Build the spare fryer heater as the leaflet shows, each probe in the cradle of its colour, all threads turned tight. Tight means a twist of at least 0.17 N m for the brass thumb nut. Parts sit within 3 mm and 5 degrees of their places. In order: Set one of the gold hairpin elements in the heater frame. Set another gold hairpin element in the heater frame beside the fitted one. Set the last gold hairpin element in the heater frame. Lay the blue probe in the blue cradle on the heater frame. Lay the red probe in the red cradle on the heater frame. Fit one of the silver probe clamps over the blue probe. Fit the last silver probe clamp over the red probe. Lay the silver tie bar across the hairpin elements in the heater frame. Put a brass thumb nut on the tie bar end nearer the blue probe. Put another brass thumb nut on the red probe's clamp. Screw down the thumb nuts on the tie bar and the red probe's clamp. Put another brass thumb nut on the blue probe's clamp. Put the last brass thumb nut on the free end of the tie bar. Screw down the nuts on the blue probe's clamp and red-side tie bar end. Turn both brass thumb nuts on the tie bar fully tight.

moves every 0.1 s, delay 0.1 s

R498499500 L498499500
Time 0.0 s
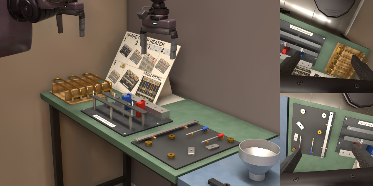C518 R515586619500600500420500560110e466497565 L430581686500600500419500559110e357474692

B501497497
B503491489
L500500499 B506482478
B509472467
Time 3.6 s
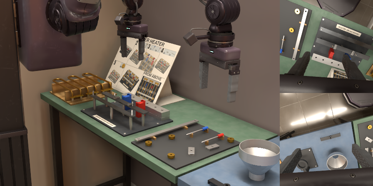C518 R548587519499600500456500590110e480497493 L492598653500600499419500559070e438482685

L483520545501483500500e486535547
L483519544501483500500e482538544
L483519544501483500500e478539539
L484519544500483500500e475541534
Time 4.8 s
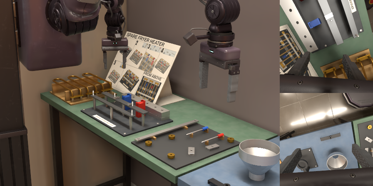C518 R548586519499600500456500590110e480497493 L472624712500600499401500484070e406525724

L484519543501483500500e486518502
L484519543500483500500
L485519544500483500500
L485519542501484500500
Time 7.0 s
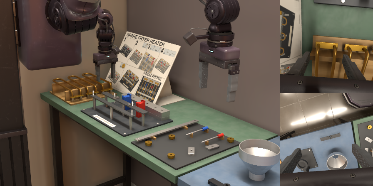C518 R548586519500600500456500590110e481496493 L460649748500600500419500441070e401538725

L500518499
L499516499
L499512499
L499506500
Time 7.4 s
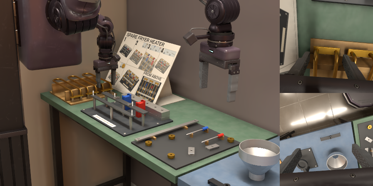C518 R548586519500600500456500590110e481496493 L460657747500600500419500441070e405541725

hold
hold
L499499499500500500460
L499499499500500500460
L500499499500500500460
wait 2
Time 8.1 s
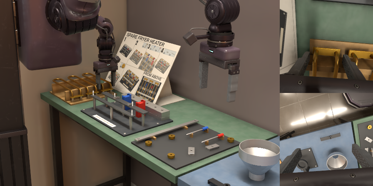C518 R548586519500600500456500590110e480496493 L460658747500600500419500441070e406541725

L499499500500500500460
L499499500500500499490
L499499500500500499490
L499498499500500500490
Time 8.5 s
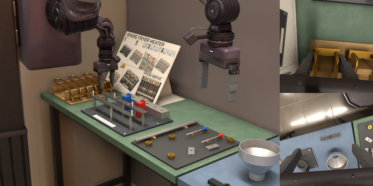C518 R548586519500600500456500590110e480496493 L460658748500600500419500441053e406541725

L499488499
L499474500
L499462500
L500456498500499500500
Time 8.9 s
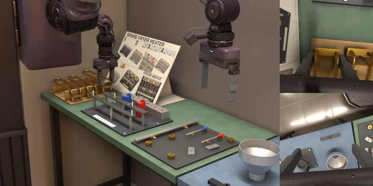C518 R548586519499600500456500590110e480496493 L460652748500600500419500441052e403539725

L505459491500495500500
R499500499 L512467484500491501500
L519482475500486501500
L525494468500481501500
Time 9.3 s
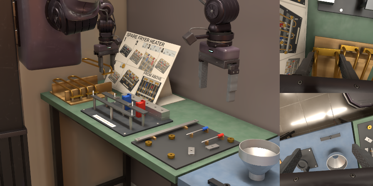C518 R548586519500600500456500590110e481496493 L463635744501600500424500435052e397536725

L528498463501478501500
L530498460501476500500
L530499460500476499500e532498498
L530499460500476499500
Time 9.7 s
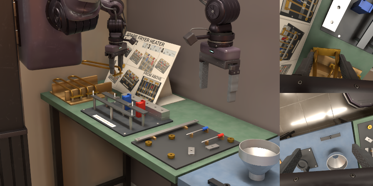C518 R549587519499600500456500590110e481496493 L475634728499600500450500414052e407535725

L530499460500476500500
L530499460500476500500
L531499460500476500500
L530499460500476500500
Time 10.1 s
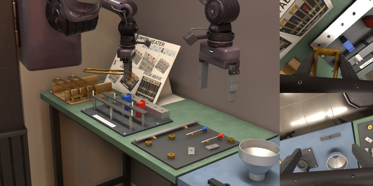C518 R548586519500600500456500590110e480497493 L489634710500600500485500401052e422536723

L530499461500476500500
L530499461500476500500e540502483
L530499460500476500500e542497478
L529499461500476500500e540497476
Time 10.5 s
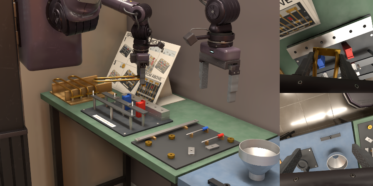C518 R548587519500600500456500590110e480497493 L505634690500600500527500404052e443537714

L527501465500478500500
L523506470500481500500e531504476
L515518479500487500500e525506479
L508527489500493500500e518514484
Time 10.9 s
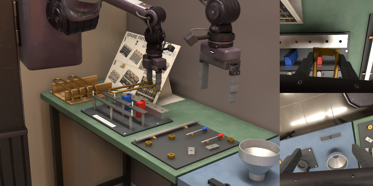C518 R549587519499600500456500590110e480497493 L517636675500600501556501417052e457539704

L502526496499497500500e511514490
L499519499e506510494
L498509500e502506497
L498502500500500500500e501504498
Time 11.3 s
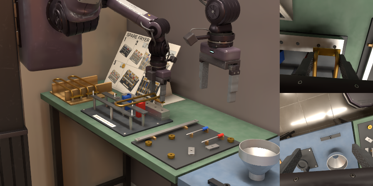C518 R549587519499600500456500590110e480497493 L518646673500600500560500420052e459543702

hold
hold
hold
hold
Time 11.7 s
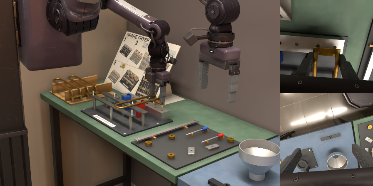C518 R549587519499600500456500590110e480497493 L518647672500600500560500420052e459544702

L498499501
L498499502
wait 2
L498498500
hold
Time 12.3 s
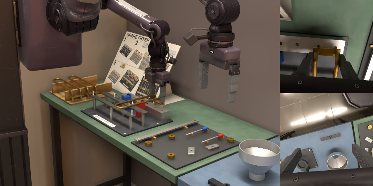C518 R548587519499600500456500590110e480497493 L518647673500600500560500420052e459544702

L499501500
L499506500
L498510499
L499510499
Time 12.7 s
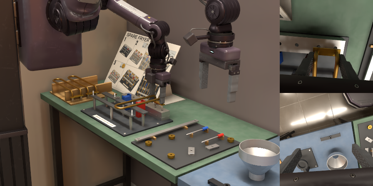C518 R548587519499600500456500590110e480497493 L518649673500600500560500420052e459545702

L499510500
L497511500
L497508500
hold
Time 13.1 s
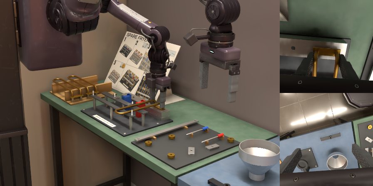C518 R549587519499600500456500590110e480497493 L518654673500600500560500420052e460547701

hold
hold
L497503499500500501517
hold
hold
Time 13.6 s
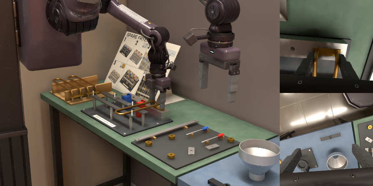C518 R548587519500600500456500590110e480497493 L518654673500600500560500420052e459548701

hold
L499500501
hold
L499496501
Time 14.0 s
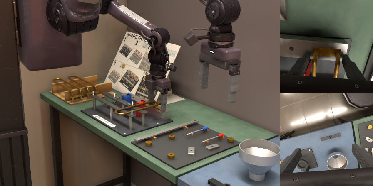C518 R549587519499600500456500590110e480497493 L518655672499600500560500420069e460548700

L499486500
L498474501
L492467505500503500500
L485469511500508500500
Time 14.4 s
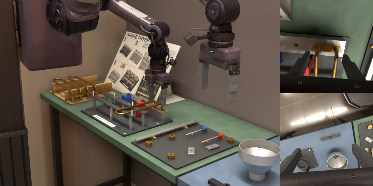C518 R549587519499600500456500590110e480497493 L518647673500600500559500419069e459545702

L474481521500515500500
L463493530500521500500
L459499535500524500500e465488524
L458500535499524500500e462488522
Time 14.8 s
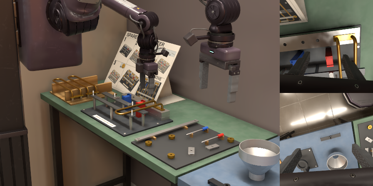C518 R548587519499600500456500590110e480497493 L505640684500600501537501407070e448538711

L458500534499524500500e461491519
L458500534500525500500
L458500534500525500500e455499515
L458500534500525500500e450510513
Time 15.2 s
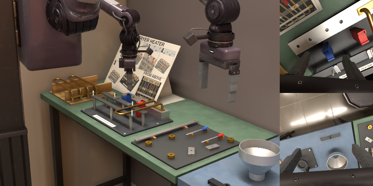C518 R548587519499600500456500590110e480497493 L487640699500600500499500400070e429533721

L457500534500525501500e451512509
L457500535500525501500e453505505
L458500534500525500500e454505501
L458500534500525500500e455508498
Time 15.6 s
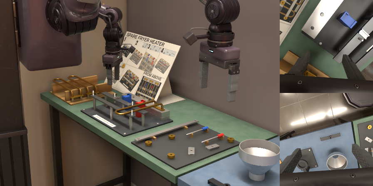C518 R548586519500600500456500590110e480497493 L469640715500600500461500408070e406537725

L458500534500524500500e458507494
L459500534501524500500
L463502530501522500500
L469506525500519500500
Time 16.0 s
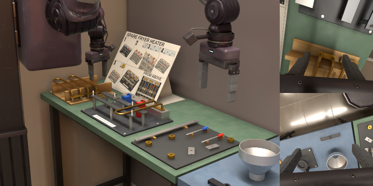C518 R548586519500600500456500590110e480497493 L451641730500600500431500428070e386540723

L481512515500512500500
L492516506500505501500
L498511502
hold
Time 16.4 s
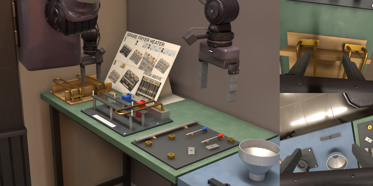C518 R548586519500600500456500590110e481497493 L444646736500600500420499439069e380541721

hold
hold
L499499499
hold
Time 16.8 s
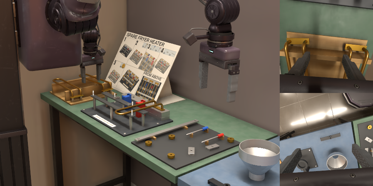C518 R548586519500600500456500590110e480497493 L444646736500600500421500439069e381541722

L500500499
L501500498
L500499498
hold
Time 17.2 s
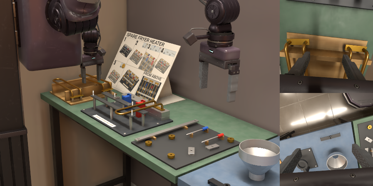C518 R548586519500600500456500590110e481497493 L444647736500600500421500439069e381541722

hold
hold
L509500507500499499500
L520500515500497500500
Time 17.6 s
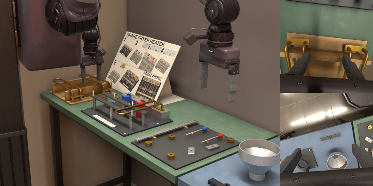C518 R548586519500600500456500590110e480497493 L444647736500600500421500439069e381541722

L528499520500496500500
L531499522500495500500
L525499517500496500500
L516499511501498500500
